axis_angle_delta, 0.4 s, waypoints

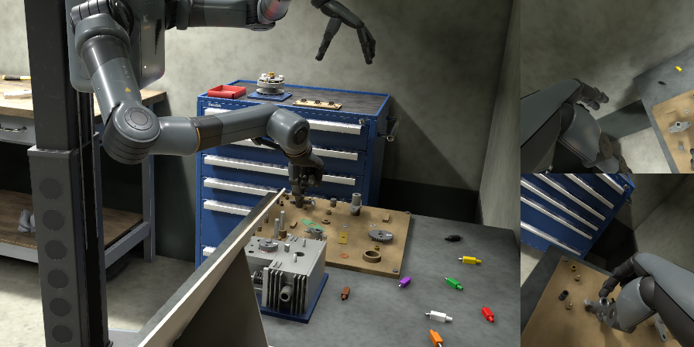R 526 -106 35, 1 4 -100, 47 88 4, 3, tips 15 32 123, 25 60 124, 6 44 71, -13 40 63. L 606 -12 363, 0 0 -100, -100 0 0, 96, tips 17 13 122, 29 -106 123, 6 -107 125, -18 -107 121. Base. Camera 523 -1417 522, -7 95 -32, 99 9 4

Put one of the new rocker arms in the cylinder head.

right position: 0.0 0.0 1.7; gripper: 0.0; thumb: 0.3 0.5 -0.1; index: 0.0 -0.4 -0.1; middle: 0.0 0.0 -0.5; ring: 0.0 0.0 -0.4
left position: 0.0 0.0 0.0
base: 0.0 0.0 0.0
